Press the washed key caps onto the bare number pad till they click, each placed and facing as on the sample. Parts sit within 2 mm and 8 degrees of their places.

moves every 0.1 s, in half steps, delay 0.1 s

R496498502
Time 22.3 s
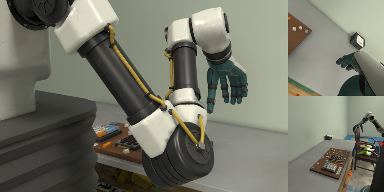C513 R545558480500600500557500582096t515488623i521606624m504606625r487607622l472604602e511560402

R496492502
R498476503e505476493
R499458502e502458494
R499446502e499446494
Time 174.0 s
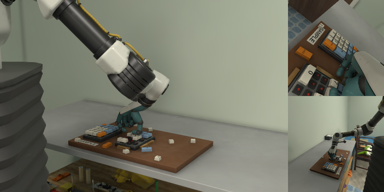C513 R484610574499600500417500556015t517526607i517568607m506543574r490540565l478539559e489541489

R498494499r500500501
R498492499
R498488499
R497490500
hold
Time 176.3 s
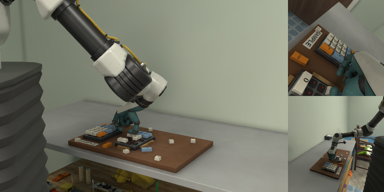C513 R481609577496600503417495556014t517526608i518568608m506543574r490540566l479539559e488542490

R521478526500520500500t500500499
R543482550498536499500t500501498
R562492572497550498500
R571504586496560495500
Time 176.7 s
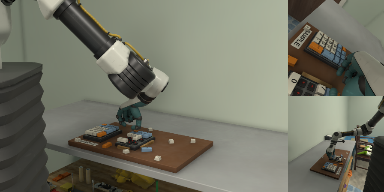C513 R487606584496600503429495570014t517526607i518568608m506543574r490540566l479539559e488541494

R572516589496562495500
R568526581495558497500
R555528565497548498500
R535526541498530496500
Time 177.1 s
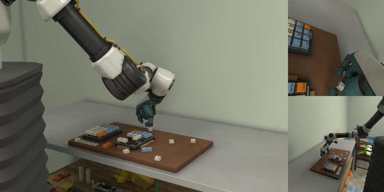C513 R501610600498600500461499592014t517526607i518568608m506543574r490540566l479539559e480546509

R515516520501516496500
R504506505
hold
hold
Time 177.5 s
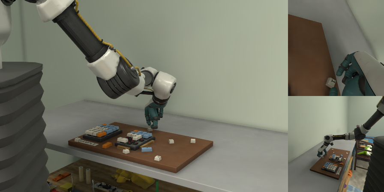C513 R505614604500600500471500596014t517526607i518568608m506543574r490540566l479539559e478546512

hold
hold
hold
R494496501
R492498501
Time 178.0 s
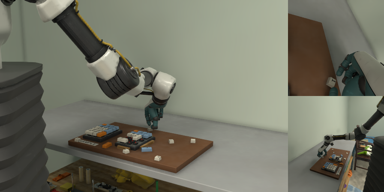C513 R505614604500600500471500596014t517526607i518568608m506543574r490540566l479539559e478546512

hold
R496496499
hold
hold
hold
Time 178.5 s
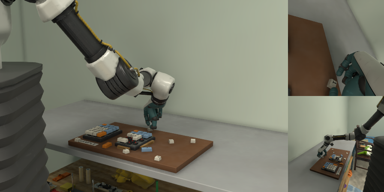C513 R504614604500600500471500596014t517526607i518568608m506543574r490540566l479539559e478547512

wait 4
R497502498t500505499i500495500
R497508498
R497508498t500504500i500495500
Ri500495500
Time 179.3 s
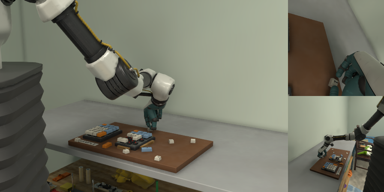C513 R504616604500600500471500596007t517531606i518563608m506543574r490540566l479539559e477547513

Rt500501500i500495500
Rt500498500i500495500
R498496499t500497500i500495500
Ri500495500
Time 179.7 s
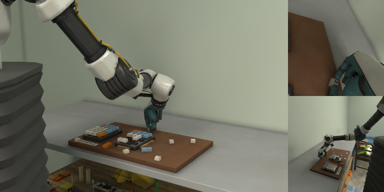C513 R504616604500600500471500596005t517530606i518557608m506543574r490540566l479539559e477547513

Rt500498500i500495500
Ri501495500
Rt500502499i500500499r500500499
Rm500501499l500500499
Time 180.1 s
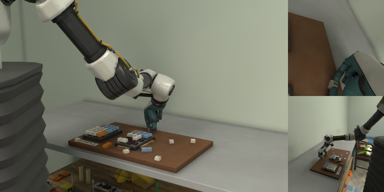C513 R504615604500600501471500596006t517527607i519554609m506543574r490540566l479539559e477547513

hold
Ri500499499m500500498r500500499
hold
R495486497500498500500
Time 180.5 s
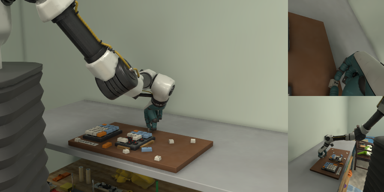C513 R504616604500600500471500596006t517529606i518556608m507543572r490540565l479539558e477547513

R491466489500494500500
R480454469500484500500
R464454446500472500500
R451464424500462500500
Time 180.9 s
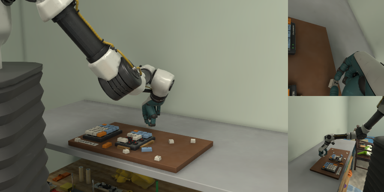C513 R500609599500600501462500592005t517529606i518556608m507543572r490540565l479539558e482546504

R441474410499454502500
R437484405499450502500
R435492404499450502500
R436498409499452502500
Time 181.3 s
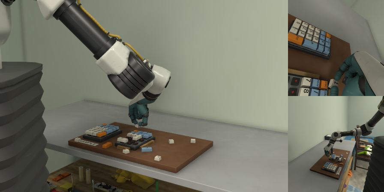C513 R489605581500600501435500576005t517529606i518556608m507543572r490540565l479539558e490539488

R440502414499454502500
R454504434499464502500
R469506457499476502500
R485506480499488502500
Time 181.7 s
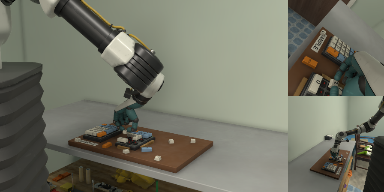C513 R480606567500600500418500557005t517529606i518556608m507543572r490540565l479539558e494534480

R495502494
hold
hold
hold
hold
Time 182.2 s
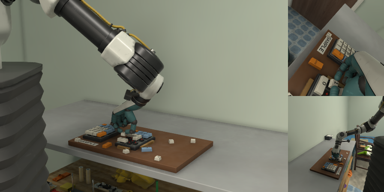C513 R479607566499600500417499556005t517529606i518556608m507543572r490540565l479539558e493534480

hold
R498498503
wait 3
R497504500501502498500
R497510500500506500500
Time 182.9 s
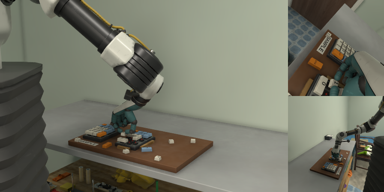C513 R479607567499600500417499556005t517529606i518556608m507543572r490540565l479539558e493535480

R496512499
R497510500
R497506500
R499504502
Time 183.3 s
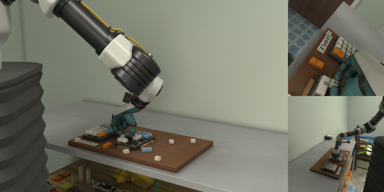C513 R479610566499600500418499558005t517529606i518556608m507543572r490540565l479539558e491537480

hold
hold
hold
Ri500499500
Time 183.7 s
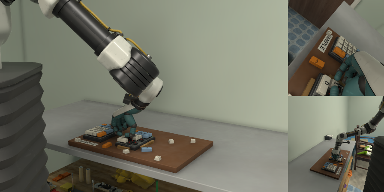C513 R479610567499600500418499558005t517529606i519556608m507543572r490540565l479539558e491537480

Ri500499500
Rt500498500i500502500
Rt499495501i499505500
Rt499493501i498512500m500500501
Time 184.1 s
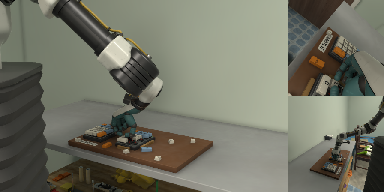C513 R479610566499600500418499558006t517529606i519557608m507543572r490540565l479539558e491537480

Rt500498500r500500501l500500501
Rm500500502
Rt501503500i500501500
R497496500i500500499r500500501
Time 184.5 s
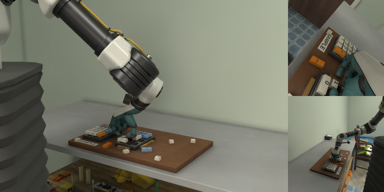C513 R479610567499600500418499558015t517525606i517568608m507543573r490540565l478539559e491537480

R497494500t500501500
R497490500
R497486500
R497486500
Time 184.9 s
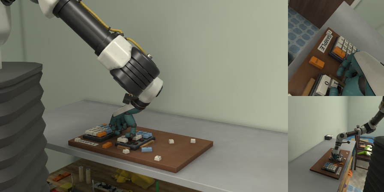C513 R479610567499600500418499558014t517526606i517568607m507543574r490540566l478539559e492536480

hold
hold
hold
R490498508503500502500
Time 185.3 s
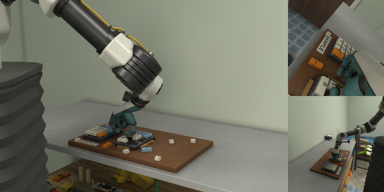C513 R479608567499600500418499558014t517526606i517568607m507543574r490540566l478539559e492535480

R481500513505500506500
R480500515504500508500
R486502510504500505500
R492508504
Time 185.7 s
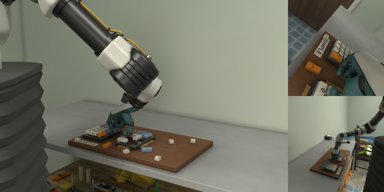C513 R476609569495600503419494558014t517526606i517568607m507543574r490540566l478539559e490538481

R494514501
R497514500
R498516499
R500516500
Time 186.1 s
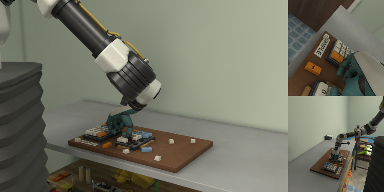C513 R476610569496600504418494558013t517527604i517568607m507543574r490540566l478539559e489539481

R497514500t501499503
Rt501498504
R496512502t501498505
Rt501497505
R496506502t501497505
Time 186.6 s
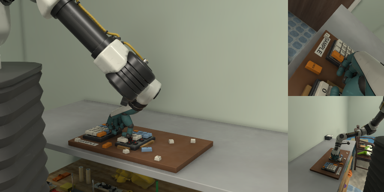C513 R476611569496600504418495557013t517528604i517568607m507543574r490540566l478539559e489540481

R497492500
R496480502500502503500t501497505
R499472504499504502500
R499466512498510499500t499500500
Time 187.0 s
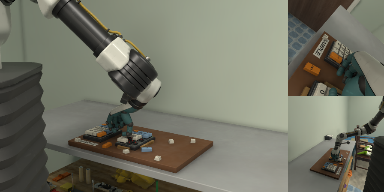C513 R476608569495600503419494559016t518525609i517568607m507543574r490540566l478539559e491537480

R501466520498518496500t499501497
R502468528496524495500t499502497
R503472531496526495500
R502478528496522495500
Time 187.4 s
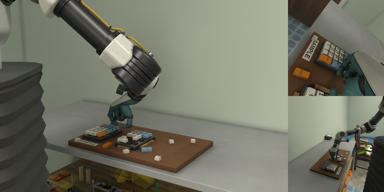C513 R477602574498600501428498570014t517526606i517568607m507543574r490540566l478539559e492536481

R500484517497514498500
R499490509498508499500
R499494504
hold
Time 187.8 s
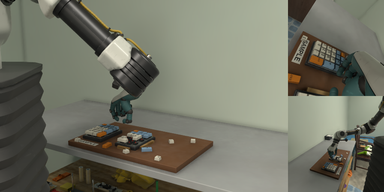C513 R477600576500600500434500575014t517526606i517568607m507543574r490540566l478539559e491537482

hold
hold
B497501495
B488505481
B478510463
